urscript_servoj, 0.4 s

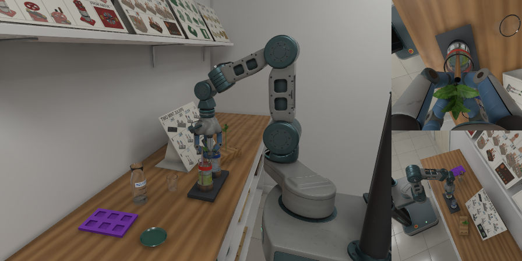R joints 60 -53 -3 126 4 57 54, 416 -191 167, -2 -3 -100, 44 -90 2, 0, tips 0 -10 157, 10 0 157, 0 8 157, -10 0 157. Torso joints 581. Base. Camera 148 696 564, 32 -90 -31, -94 -33 -2
servoj([1.0489, -0.9272, -0.0476, 2.2056, 0.0617, 1.0028, 0.9420])
rq_move(255)
set_thumb([0.000, -0.010, 0.157])
set_index([0.010, 0.000, 0.157])
set_middle([0.000, 0.008, 0.157])
set_ring([-0.010, 0.000, 0.157])
set_torso([0.581])
set_base([0.000, 0.000, 0.0000])

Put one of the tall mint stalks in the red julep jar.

servoj([1.0484, -0.9275, -0.0472, 2.2053, 0.0636, 1.0034, 0.9412])
rq_move(246)
set_thumb([0.000, -0.015, 0.157])
set_index([0.014, 0.000, 0.157])
set_middle([0.000, 0.012, 0.158])
set_ring([-0.014, 0.000, 0.157])
